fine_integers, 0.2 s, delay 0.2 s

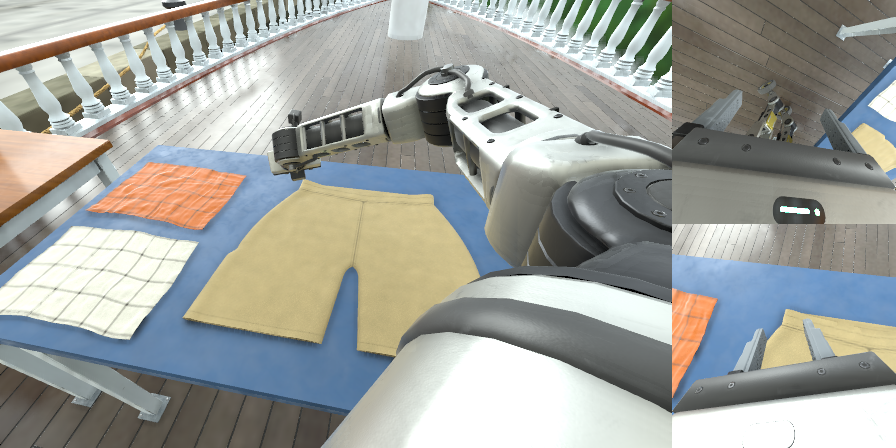R 614 -434 922, 55 -47 -69, -57 -82 10, 52. L 293 382 1119, 0 0 -100, 74 -67 0, 110. Base. Head -45 45. Camera 98 -58 1344, 50 -50 -71, -71 -71 0
61390,-43366,92218,25250,-7345,10214,5200,29335,38204,111915,-28675,-12790,35,11000,0,0,0,-7839,7839

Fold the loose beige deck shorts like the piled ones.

62844,-45436,90865,24369,-9750,10868,5200,29343,38211,111901,-28675,-12790,42,11000,-25,1,1,-7818,7857
